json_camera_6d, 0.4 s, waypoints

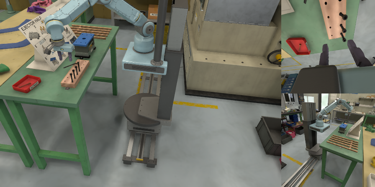R -451 -203 1193, -4 77 63, 99 11 -7, 46. Base. Camera 1597, 4 -77 -63
{"arm": {"position": [-0.451, -0.203, 1.193], "rotation": [0.124, -0.624, 0.772, 0.992, 0.108, -0.072], "gripper": 0.046}, "base": [0.000, 0.000, 0.000]}

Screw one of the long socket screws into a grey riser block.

{"arm": {"position": [-0.433, -0.211, 1.209], "rotation": [-0.308, -0.612, 0.729, 0.951, -0.166, 0.262], "gripper": 0.018}, "base": [0.000, 0.000, 0.000]}
